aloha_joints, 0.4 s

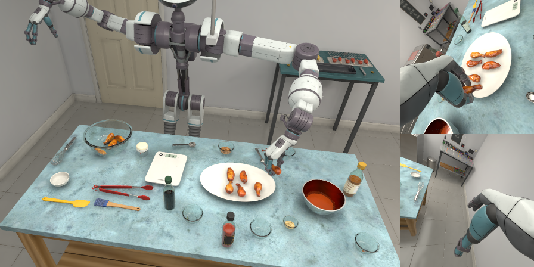R joints 111 131 -67 116 94 -86 5, 192 -740 449, 1 0 -100, 94 -34 1, 119, tips 21 -14 152, 30 130 154, 6 130 155. L joints 96 86 -101 93 108 -51 -48, 570 607 124, -3 15 -99, -71 69 12, 25, tips 22 -33 153, 30 -76 154, 6 -81 156. Torso joints 561. Base. Camera 1605 468 1060, -78 -16 -61, -22 97 3
[1.682, 1.500, -1.766, 1.622, 1.879, -0.891, -0.832, 0.21, 0.022, -0.033, 0.153, 0.030, -0.076, 0.154, 0.006, -0.081, 0.156, 1.937, 2.284, -1.161, 2.023, 1.649, -1.494, 0.079, 1.00, 0.021, -0.014, 0.152, 0.030, 0.130, 0.154, 0.006, 0.130, 0.155, 0.561, 0.000, 0.000, 0.000]

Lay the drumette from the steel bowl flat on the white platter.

[1.675, 1.409, -1.828, 1.610, 2.035, -1.031, -1.257, 0.08, 0.023, -0.045, 0.151, 0.030, -0.070, 0.153, 0.006, -0.076, 0.154, 1.935, 2.282, -1.165, 2.024, 1.646, -1.493, 0.081, 1.00, 0.021, -0.014, 0.152, 0.030, 0.130, 0.154, 0.006, 0.130, 0.155, 0.562, 0.000, 0.000, 0.000]
